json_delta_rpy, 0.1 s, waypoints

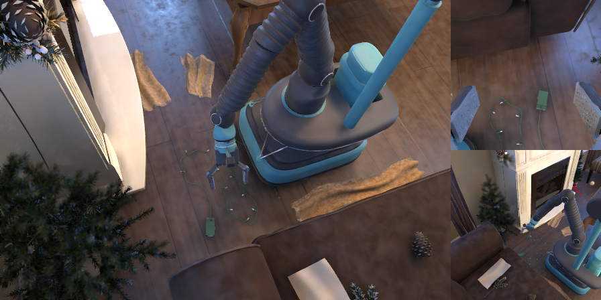R 478 273 435, 11 66 -74, 99 -15 1, 96. Camera 694 669 1532, -20 -42 -89, -94 34 5

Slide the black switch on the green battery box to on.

{"arm": {"position": {"x": 35.6, "y": -11.3, "z": -93.7}, "rotation": {"roll": -5.6, "pitch": 2.9, "yaw": -2.2}}}
